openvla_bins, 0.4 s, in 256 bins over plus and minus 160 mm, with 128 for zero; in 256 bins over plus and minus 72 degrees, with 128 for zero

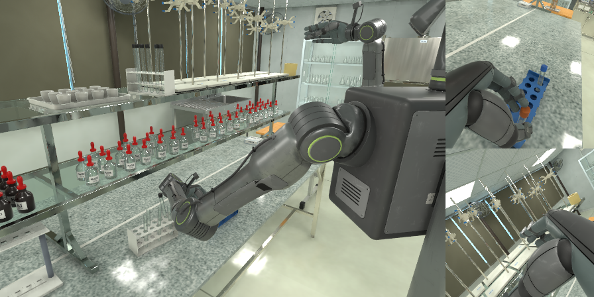R 355 -478 1167, -93 11 34, 23 -55 81, 114, tips 18 -13 147, 25 124 148, 5 125 149, -15 125 145, -33 123 122. L -55 259 1278, 67 71 23, 7 25 -97, 25, tips 18 -34 148, 29 -77 149, 8 -78 149, -12 -48 78, -25 -47 71. Camera 793, 2 -94 -33

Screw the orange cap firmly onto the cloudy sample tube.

128 128 128 128 128 128 255 128 128 128 128 128 128 128 128 128 128 128 128 128 128 128 130 113 121 128 124 126 60 128 130 128 127 127 128 128 128 129 128 128 128 128 128 128
